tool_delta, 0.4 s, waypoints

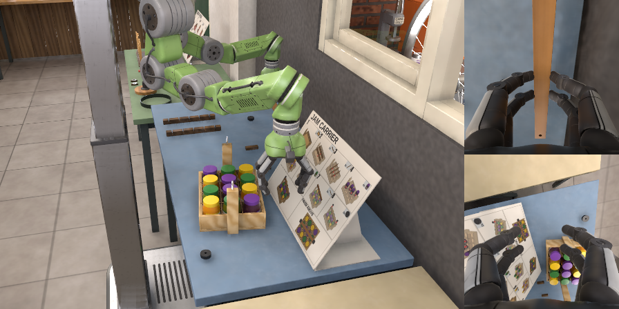R 119 601 934, 0 100 0, -100 0 -6, 65, tips 18 -41 146, 18 41 146, -18 40 146, -18 -41 146. L 167 762 1894, 0 100 0, 99 0 17, 19, tips 18 18 146, 18 -17 145, -18 -17 145, -18 18 146. Base. Camera 841, 0 48 88, 100 1 0

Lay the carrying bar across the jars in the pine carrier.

R501500500500500500501t500500500i500501500m500500500r500500500 L363462478501500506485t500475488i500535481m500536481r500465480 B500500500
